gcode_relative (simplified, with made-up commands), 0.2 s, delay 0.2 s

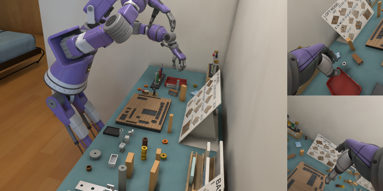R 462 -26 1304, 0 0 -100, 100 0 0, 96, tips 15 -12 123, 21 106 124, 4 106 125, -13 107 122. L 533 347 959, -1 -1 -100, -90 43 0, 29, tips 15 -25 124, 23 -69 126, 6 -69 126, -10 -40 66. Base. Camera 688 -1196 1552, -21 86 -47, 96 27 6

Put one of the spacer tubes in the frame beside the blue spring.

T2 G91 G1 X3.3 Y-1.4 Z-5.0 A0.1 B-0.1 C-0.5 S29.5
